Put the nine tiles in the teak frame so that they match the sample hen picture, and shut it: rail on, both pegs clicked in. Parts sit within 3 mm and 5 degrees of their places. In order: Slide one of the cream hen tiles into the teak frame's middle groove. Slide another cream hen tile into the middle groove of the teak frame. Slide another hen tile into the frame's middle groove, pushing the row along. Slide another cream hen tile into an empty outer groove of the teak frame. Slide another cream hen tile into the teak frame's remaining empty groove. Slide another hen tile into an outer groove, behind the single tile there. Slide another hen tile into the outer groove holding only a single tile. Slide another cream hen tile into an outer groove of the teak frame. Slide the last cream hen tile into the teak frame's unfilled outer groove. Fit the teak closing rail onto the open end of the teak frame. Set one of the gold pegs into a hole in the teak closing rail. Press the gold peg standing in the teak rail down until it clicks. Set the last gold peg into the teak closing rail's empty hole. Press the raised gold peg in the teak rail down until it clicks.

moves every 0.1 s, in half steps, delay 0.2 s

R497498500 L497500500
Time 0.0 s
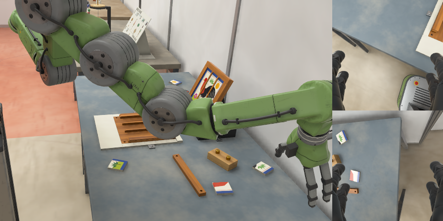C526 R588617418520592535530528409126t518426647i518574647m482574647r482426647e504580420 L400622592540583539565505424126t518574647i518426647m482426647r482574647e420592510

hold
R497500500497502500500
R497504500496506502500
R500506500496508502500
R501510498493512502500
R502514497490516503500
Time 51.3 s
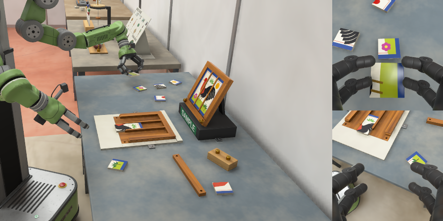C526 R434637501554571546565500424070t518457646i518543645m482543646r482457645e361615534 L471656683538576447419501442035t518526631i518475630m482469632r482531632e385613671

L539482374498510500500m500510497r500490497
L531488372498508500500m500511496r500489496
L523490370498508498500m500512496r500488496
L513494366498508498500m500513495r500487495
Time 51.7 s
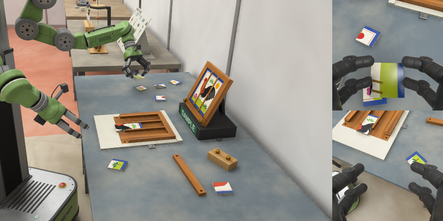C526 R434637500553571546565500424070t518457646i518543645m482543646r482457645e361615534 L479650657534576445415500448036t518526631i518474631m482469632r482531632e386611665

L505496366498508498500r500486495
L495498368498506500500m500514495
L487500368498506500500m500515494r500485494
L479500368498508498500m500516494r500484494
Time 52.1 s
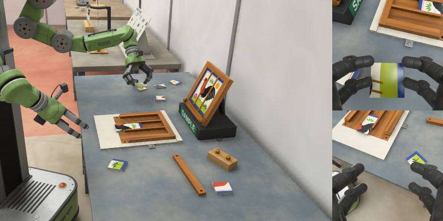C526 R434637500554571546565500424070t518457646i518543645m482543646r482457645e361615534 L482648628531576443412500453036t518526631i518474631m482469632r482531632e387612659

L469502370498508498500m500517493r500483493
L461504372498508500500
L451508374500508500500m500518492r500482493
L443510378500510500500m500519492r500481492
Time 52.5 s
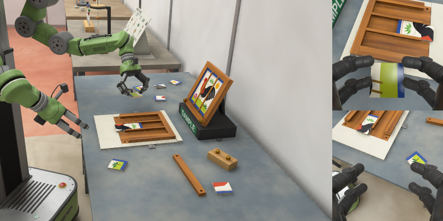C526 R434637500554571546565500424070t518457646i518543645m482543646r482457645e361615534 L477649596528576441409500458036t518526631i518474631m482469632r482531632e386613654

L435514385498510500500m500520491r500480492
L427518391498510498500r500480491
L423530399498512498500m500521490r500479491
L423544409498516500500m500522490r500478490
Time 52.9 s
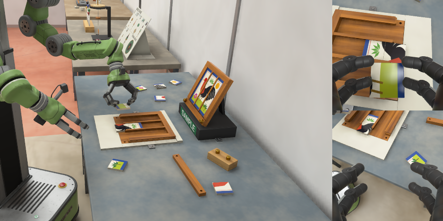C526 R434637500554571546565500424070t518457646i518543645m482543646r482457645e361615534 L465652570524576440407500464036t518526631i518474631m482469632r482531632e385613648

L439554431498514500500
L466558460498510500500m500523489r500477489
L492548486498506500500r500476489
L510528504m500524488r500475488
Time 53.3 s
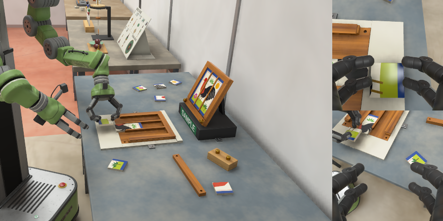C526 R434637500554571546565500424070t518457646i518543645m482543646r482457645e361615534 L451660553519576438404501472036t518526631i518474631m482469632r482531632e383616644

L524512510m500525488
L532504512m500526487r500474487
L534502514r500473487
L534502512m500527486r500473486
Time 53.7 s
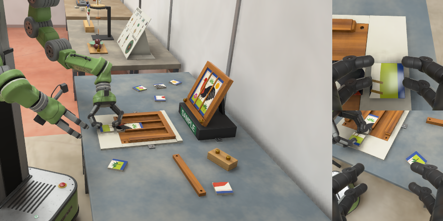C526 R434637500554571546565500424070t518457646i518543645m482543646r482457645e361615534 L454667552517575437403500474036t518526631i518474631m482469632r482531632e384618643

L528502510r500472486
Lm500528485r500471485
Lr500471484
Lm500529484r500470484
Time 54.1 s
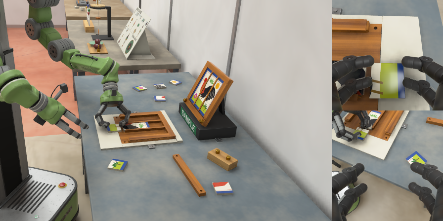C526 R434637500554571546565500424070t518457646i518543645m482543646r482457645e361615534 L460667554517576437403500474036t518526631i518474631m482469632r482531632e389617642

Lr500470483
L500502502500502500500m500530483r500469483
L500502498m500531483
L504502498500502500500r500468482
L510502502m500532482
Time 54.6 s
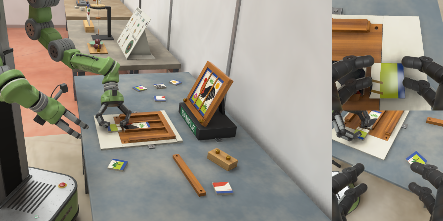C526 R434637500554571546565500424070t518457646i518543645m482543646r482457645e361615534 L460667554516576437403500475036t518526631i518474631m482469631r482531632e389617641

L516502506
L520502508
L522502508
L524502510
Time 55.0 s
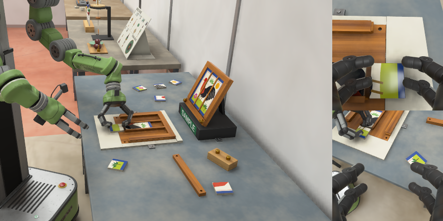C526 R434637500554571546565500424070t518457646i518543645m482543646r482457645e361615534 L463667554516576437403500475036t518526631i518474631m482469631r482531632e391617640

L526504512
L524504510
L518504510
hold
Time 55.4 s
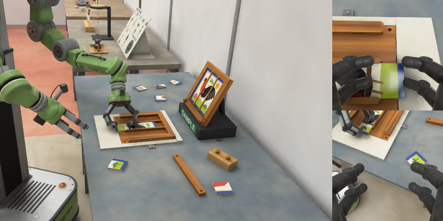C526 R434637500554571546565500424070t518457646i518543645m482543646r482457645e361615534 L468667555516576437403500475036t518526631i518474631m482469631r482532632e394616639

L502504504
hold
hold
L510504506
L520504510
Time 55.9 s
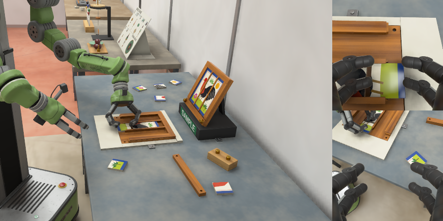C526 R434637500554571546565500424070t518457646i518543645m482543646r482457645e361615534 L470667556516576437403500475036t518526631i518474631m482469631r482532632e396616639

L516502508
hold
hold
hold
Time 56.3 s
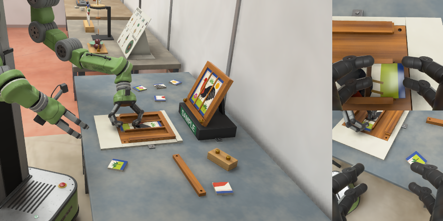C526 R434637500554571546565500424070t518457646i518543645m482543646r482457645e361615534 L473667556516576437403500475036t518526631i518474631m482469631r482532632e398615638

L496500506t500507502i500492503m500526489r500472488
L494498506t500511507i500488510m500525500r500473498
L492496508t500515514i500489513m500525506r500474505
L490496508i500492510m500522506r500477506
L490500506i500495505m500516506r500484506
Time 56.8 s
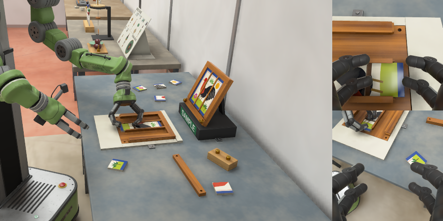C526 R434637500554571546565500424070t518457646i518543645m482543646r482457645e361615534 L472666557516576437403500475055t518535636i518464638m482470636r482530636e398615639

L494504504m500513503r500488503
L496506502t500503501m500511501r500493501
L494506502t500500499m500507500r500496500
L494506502m500504499r500499499
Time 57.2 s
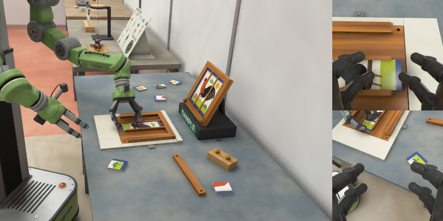C526 R434637501554571546565500424070t518457646i518543645m482543646r482457645e361615534 L472663559517576437403501475069t518543646i518458645m482471647r482527647e396615640

L494502502m500501499r500503500
L496482504m500499498r500506499
L500460512m500496498r500509499
L516444544498496500500m500490499r500512499
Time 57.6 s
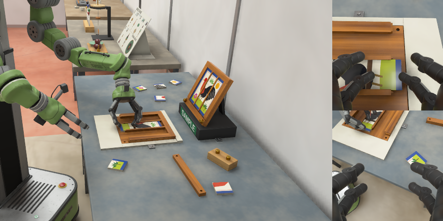C526 R434637500554571546565500424070t518457646i518543645m482543646r482457645e361615534 L471663559516576437403500475069t518542645i518457645m482471647r482528647e396615640

L529448580498492500500m500488499r500511499
L541458604498490500500m500490499
L545470614498490500500
L547478616498490498500m500497500
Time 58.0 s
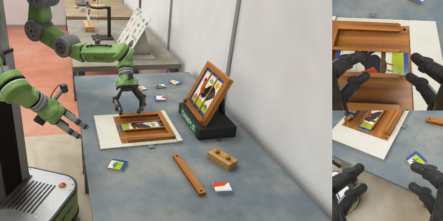C526 R434637500554571546565500424070t518457646i518543645m482543646r482457645e361615534 L475654567518575437404500472069t518542645i518457645m482463646r482539646e395612644

L547484618498488498500
L547488618498486500500
L547492618498488500500
L549492620498488498500
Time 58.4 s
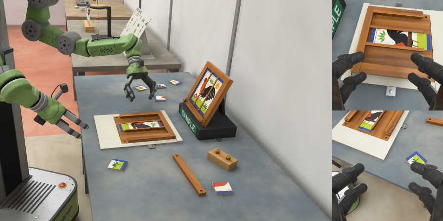C526 R434637500554571546565500424070t518457646i518543645m482543646r482457645e361615534 L486649595525574437407500464069t518542645i518457645m482457645r482543645e395611651

L549494620498486498500
L547496618498486498500
L545498618498486498500
L545498618498486498500
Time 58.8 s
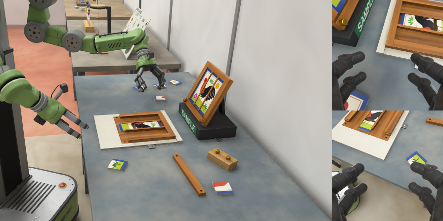C526 R434637500554571546565500424070t518457646i518543645m482543646r482457645e361615534 L497647620531572438411500455069t518542645i518457645m482457645r482543645e400610658

L547500616498486498500
L547502616500484498500
L545504618500484498500
L545506618498484498500
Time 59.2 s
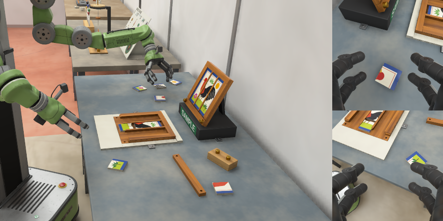C526 R434637500554571546565500424070t518457646i518543645m482543646r482457645e361615534 L508647645538570440415500447069t518542645i518457645m482457645r482543645e407608666

L545508616498482498500
L545512616500482496500
L545516614500482496500
L545520610498478496500
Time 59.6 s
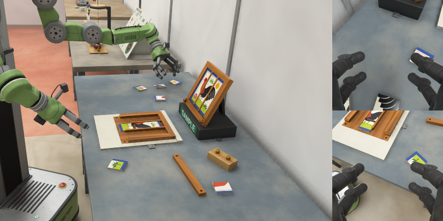C526 R434637501554571546565500424070t518457646i518543645m482543646r482457645e360615534 L518649671545569443422499437069t518542645i518457645m482457645r482543645e416604677

L541524600498478496500
L527530574500480496500
L516528544500482496500
L506518518
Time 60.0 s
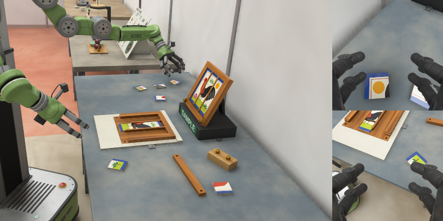C526 R434637501554571546565500424070t518457646i518543645m482543646r482457645e360615534 L527653691553567448430499428069t518542645i518457645m482457645r482543645e426599689

hold
L498498498502498500500
hold
hold
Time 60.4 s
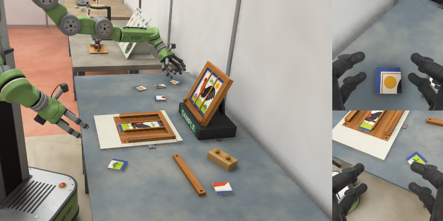C526 R434637501554571546565500424070t518457646i518543645m482543646r482457645e360615534 L529657698558566452436500423069t518542645i518457645m482457645r482543645e427599691

hold
hold
L498498498
L498498496
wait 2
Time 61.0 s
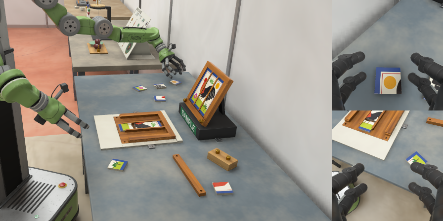C526 R434637501554571546565500424070t518457646i518543645m482543646r482457645e361615534 L529657698558566452436500423069t518542645i518457645m482457645r482543645e426599691

hold
L498512498
L498526496
L498532496
L498532498
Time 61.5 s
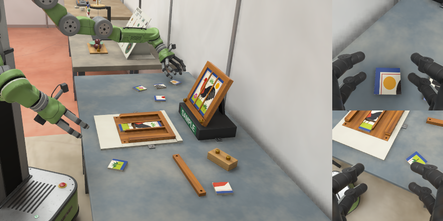C526 R434637501554571546565500424070t518457646i518543645m482543646r482457645e361615534 L529658697558566452436500423069t518542645i518457645m482457645r482543645e427600691

L496526500
L496520500
L498516500
L498512498
